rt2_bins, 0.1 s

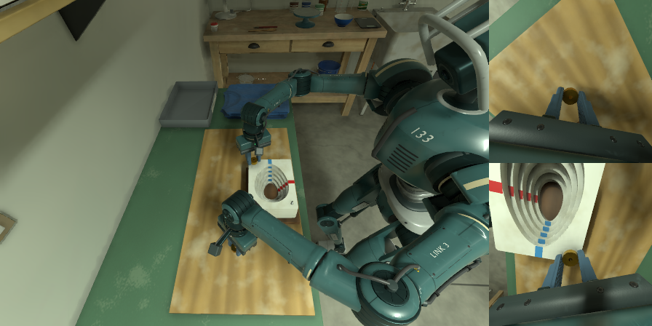R 518 -88 116, 0 0 -100, 91 41 0, 28. L 573 222 84, 10 8 -99, 66 -75 1, 27. Base. Camera 516 463 749, 4 -64 -76, -100 -2 -4

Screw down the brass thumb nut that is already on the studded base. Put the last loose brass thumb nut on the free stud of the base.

0 129 128 128 130 128 84 213 113 117 134 127 128 135 211 128 128 128
